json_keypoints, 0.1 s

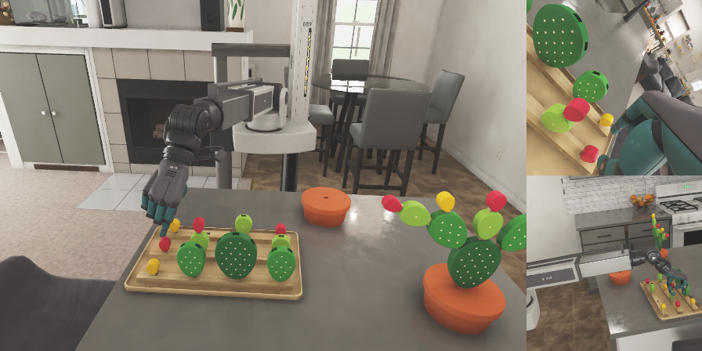R 792 -307 96, -5 -25 -97, 98 -18 0, 16, tips 15 23 122, 15 71 123, 7 36 87, -9 31 78, -18 32 70. Base. Camera 1416 -187 507, -89 12 -43, 13 99 2
{"arm": {"points": [798.1, -277.5, 211.7, 774.4, -304.3, 95.7, 809.9, -310.7, 95.5], "thumb": [14.7, 22.7, 121.6], "index": [15.3, 71.5, 123.2], "middle": [6.5, 36.0, 86.8], "ring": [-8.6, 31.3, 77.9], "little": [-18.1, 32.3, 69.6]}, "base": [0.0, 0.0, 0.000]}

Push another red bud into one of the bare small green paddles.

{"arm": {"points": [795.3, -278.8, 200.2, 776.1, -307.5, 84.4, 804.2, -312.3, 84.4], "thumb": [14.8, 27.3, 121.7], "index": [15.3, 64.2, 122.1], "middle": [6.6, 36.1, 87.1], "ring": [-8.5, 31.1, 77.6], "little": [-17.5, 32.7, 70.4]}, "base": [0.0, -0.1, 0.000]}
